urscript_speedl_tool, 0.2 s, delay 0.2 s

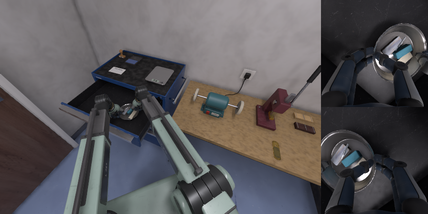R -164 715 608, -23 93 27, 91 11 39, 0, tips 0 -9 144, 12 5 146, -12 5 146. L -293 714 551, 5 94 34, 90 -19 40, 0, tips 0 8 145, 12 -8 146, -12 -6 146. Camera 1583, 0 75 66, 100 0 0

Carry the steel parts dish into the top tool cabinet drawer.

speedl(in_tool([-0.007, 0.002, 0.022, 0.00, 0.00, 0.00]), a=5) # right
rq_move(255) # right
set_thumb([0.000, 0.000, 0.000]) # right
set_index([0.000, 0.000, 0.000]) # right
set_middle([0.000, 0.000, 0.000]) # right
speedl(in_tool([-0.005, -0.003, 0.022, 0.00, 0.00, 0.00]), a=5) # left
rq_move(255) # left
set_thumb([0.000, 0.000, 0.000]) # left
set_index([0.000, 0.000, 0.000]) # left
set_middle([0.000, 0.000, 0.000]) # left
